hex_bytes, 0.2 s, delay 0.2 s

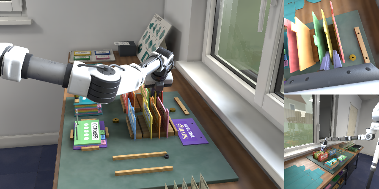R 62 536 1231, -9 87 49, 99 0 17, 11. Base. Camera 627, 1 40 92, 100 -2 0

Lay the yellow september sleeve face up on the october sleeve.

8268007BE800800800FFF800800800
